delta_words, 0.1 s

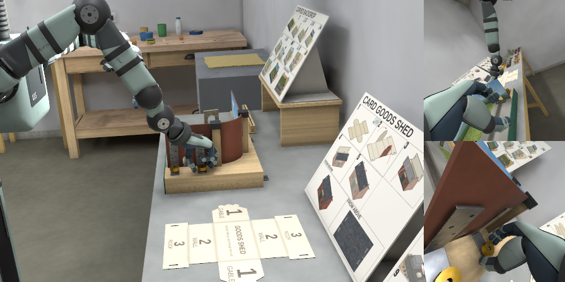R -54 524 1211, 6 99 9, 90 -9 43, 34, tips 13 16 104, 20 63 106, 5 62 105, -8 34 55. L -241 398 1422, -4 89 -44, -58 34 74, 39, tips 13 -13 105, 20 -65 106, 5 -65 106, -8 -34 56. Base. Camera 590, -2 35 94, 100 5 0

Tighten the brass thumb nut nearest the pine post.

R down 1 ccw 4t500499500i500500500m500500500r500500499 Lt500501500i500500500m500500500r500500500 B500500500
